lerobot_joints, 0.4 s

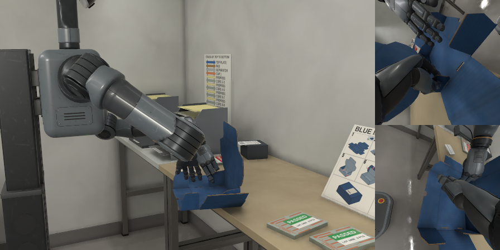R joints 47 38 -78 114 41 -65 29, 418 33 872, -13 -23 -96, 50 82 -27, 27, tips 58 103 74, 33 142 96, 6 151 105, -22 144 97. L joints 17 32 -21 89 73 -64 -94, 582 167 839, 45 -12 -89, 18 98 -4, 0, tips 14 -43 122, 24 -56 125, 6 -45 64, -13 -42 57. Torso joints 737. Base. Camera -4 -1288 1344, 31 93 -18, 95 -32 -2
{"right_j1.pos": 46.8, "right_j2.pos": 37.5, "right_j3.pos": -77.6, "right_j4.pos": 114.1, "right_j5.pos": 41.5, "right_j6.pos": -65.2, "right_j7.pos": 29.4, "right_grip.pos": 28, "right_thumb_x.pos": 58.3, "right_thumb_y.pos": 103.1, "right_thumb_z.pos": 74.1, "right_index_x.pos": 33.3, "right_index_y.pos": 142.3, "right_index_z.pos": 96.2, "right_middle_x.pos": 5.6, "right_middle_y.pos": 150.7, "right_middle_z.pos": 104.5, "right_ring_x.pos": -21.8, "right_ring_y.pos": 143.7, "right_ring_z.pos": 97.2, "left_j1.pos": 17.4, "left_j2.pos": 31.9, "left_j3.pos": -21.0, "left_j4.pos": 89.4, "left_j5.pos": 72.8, "left_j6.pos": -63.9, "left_j7.pos": -94.3, "left_grip.pos": 0, "left_thumb_x.pos": 13.5, "left_thumb_y.pos": -42.8, "left_thumb_z.pos": 121.9, "left_index_x.pos": 24.3, "left_index_y.pos": -56.2, "left_index_z.pos": 125.3, "left_middle_x.pos": 5.6, "left_middle_y.pos": -44.8, "left_middle_z.pos": 64.0, "left_ring_x.pos": -13.5, "left_ring_y.pos": -42.1, "left_ring_z.pos": 57.1, "t1.pos": 737.0, "forward.pos": 0.0, "left.pos": 0.0, "turn_left.pos": 0.0}

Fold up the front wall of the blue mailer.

{"right_j1.pos": 35.8, "right_j2.pos": 31.3, "right_j3.pos": -83.6, "right_j4.pos": 121.2, "right_j5.pos": 15.7, "right_j6.pos": -75.6, "right_j7.pos": 58.6, "right_grip.pos": 28, "right_thumb_x.pos": 58.3, "right_thumb_y.pos": 103.5, "right_thumb_z.pos": 74.2, "right_index_x.pos": 33.3, "right_index_y.pos": 142.0, "right_index_z.pos": 96.4, "right_middle_x.pos": 5.6, "right_middle_y.pos": 153.3, "right_middle_z.pos": 100.8, "right_ring_x.pos": -21.9, "right_ring_y.pos": 143.0, "right_ring_z.pos": 97.7, "left_j1.pos": 17.6, "left_j2.pos": 31.6, "left_j3.pos": -21.8, "left_j4.pos": 87.5, "left_j5.pos": 72.8, "left_j6.pos": -64.1, "left_j7.pos": -95.2, "left_grip.pos": 0, "left_thumb_x.pos": 19.6, "left_thumb_y.pos": -65.1, "left_thumb_z.pos": 112.0, "left_index_x.pos": 22.1, "left_index_y.pos": -29.2, "left_index_z.pos": 110.9, "left_middle_x.pos": 5.6, "left_middle_y.pos": -44.9, "left_middle_z.pos": 64.1, "left_ring_x.pos": -13.2, "left_ring_y.pos": -41.4, "left_ring_z.pos": 57.6, "t1.pos": 736.6, "forward.pos": 0.0, "left.pos": 0.0, "turn_left.pos": 0.0}
